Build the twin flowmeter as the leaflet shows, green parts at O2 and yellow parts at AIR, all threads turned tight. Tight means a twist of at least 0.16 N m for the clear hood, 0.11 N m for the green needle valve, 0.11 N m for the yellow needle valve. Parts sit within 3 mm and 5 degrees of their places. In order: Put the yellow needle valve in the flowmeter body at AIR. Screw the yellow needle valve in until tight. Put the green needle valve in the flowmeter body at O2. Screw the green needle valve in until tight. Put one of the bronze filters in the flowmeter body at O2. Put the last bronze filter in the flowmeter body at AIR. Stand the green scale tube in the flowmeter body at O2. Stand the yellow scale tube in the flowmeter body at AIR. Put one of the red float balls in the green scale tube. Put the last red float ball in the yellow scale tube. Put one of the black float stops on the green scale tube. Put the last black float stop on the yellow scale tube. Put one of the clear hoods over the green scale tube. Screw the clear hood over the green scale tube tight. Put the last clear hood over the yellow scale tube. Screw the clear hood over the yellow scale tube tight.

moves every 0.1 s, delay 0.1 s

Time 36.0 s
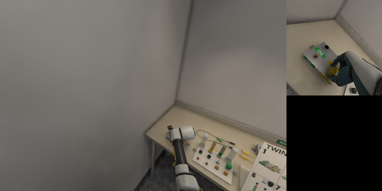C529 R568667378500600500547500588011t511530625i519566625m506544570r490542562l478541556e538623278

Rt508516495i498486496
Rt502499499i498502500
Rt501495500i500504500
Rt499495500i501504500
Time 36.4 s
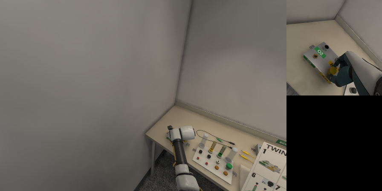C529 R568667378500600500547500588014t515527624i515568625m506544570r490542562l478541556e538623278

Rt494498500i506502500
Rt488502500i511498500
Rt485507500i514494500
Rt489508500i511492500
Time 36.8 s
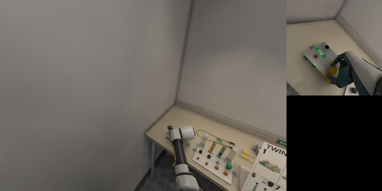C529 R568667378500600500547500588014t504527625i526568625m506544570r490542562l478541556e538622279

Rt497510499i504491499
Rt506512499i496488498
Rt510514498i492486496
Rt512509499i493489496
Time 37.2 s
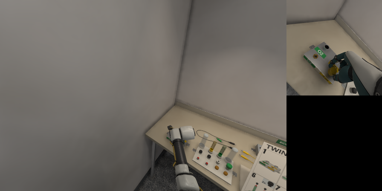C529 R568667378500600500547500588002t501535624i529560625m506544570r490542562l478541556e538622279

Ri494490496
Rt512509499i494490496
Rt513510497i494490495
Rt513510496i493489495
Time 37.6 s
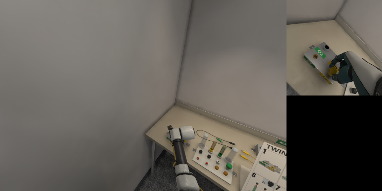C529 R568667378500600500547500588006t504533625i526563625m506544570r490542562l478541556e538622279

Rt513511496i493489495
Rt513513495i494488495
Rt511514495i495487495
Rt509515495i497486496
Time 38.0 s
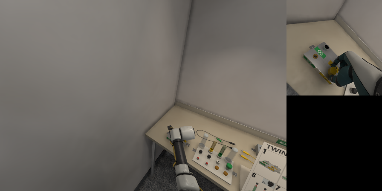C529 R568667378500600500547500588011t513529624i518566625m506544570r490542562l478541556e538623278

Rt502499500i497500500
Rt500497500i499503500
Rt499495500i500504500
Rt496497500i504503500
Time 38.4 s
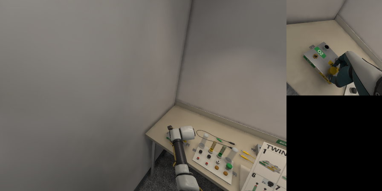C529 R568667378500600500547500588016t515526624i515569625m506544570r490542562l478541556e538623278

Rt490500500i509500500
Rt486505500i514495500
Rt486508500i513493500
Rt493509499i507492499
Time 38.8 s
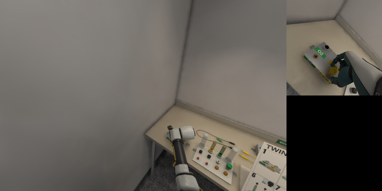C529 R568667378500600500547500588012t501529625i529566625m506544570r490542562l478541556e538622279

Rt503511499i499490498
Rt510514498i493486496
Rt511513498i493487496
Rt512508499i494490497
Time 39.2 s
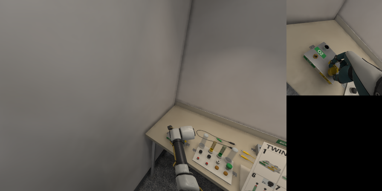C529 R568667378500600500547500588001t501536624i529560624m506544570r490542562l478541556e538622279

Rt512508499i494490497
Rt513508498i493490496
Rt513510497i493490495
Rt513511496i493489495
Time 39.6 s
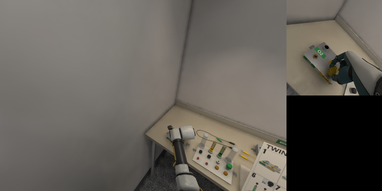C529 R568667378500600500547500588007t505532624i525563625m506544570r490542562l478541556e538622279

Rt513513496i494488496
Ri495487496
Rt510515495i496486495
Rt509516495
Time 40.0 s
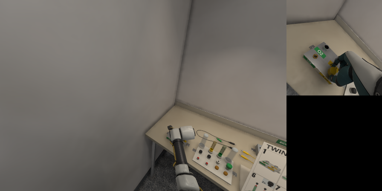C529 R568667378500600500547500588011t513529625i517566625m506544570r490542562l478541556e538623278

Rt502498499i498502499
Rt500495499i500505500
Rt498496499i502504500
Rt493498500i507501500
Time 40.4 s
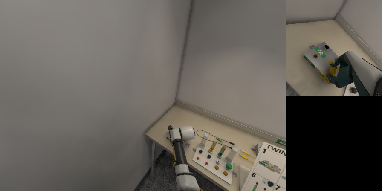C529 R568667378500600500547500588017t515525624i515570625m506544570r490542562l478541556e538623278

Rt487503500i513497500
Rt485507500i514493500
Rt490509500i510492500
Rt499510500i502491499
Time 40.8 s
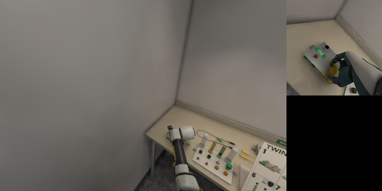C529 R568667378500600500547500588009t499530624i531564625m506544570r490542562l478541556e538622279

Rt508513499i495488497
Rt511514498i492486496
Rt512509499i493490497
Rt512508499
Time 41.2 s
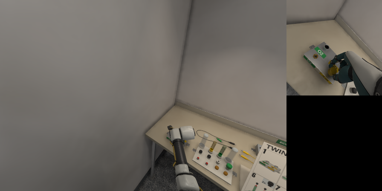C529 R568667378500600500547500588002t501535624i529560625m506544570r490542562l478541556e538622279

Rt513509498i494490496
Rt512510497i494490495
Rt512511496i493489495
Rt512512496i493488495
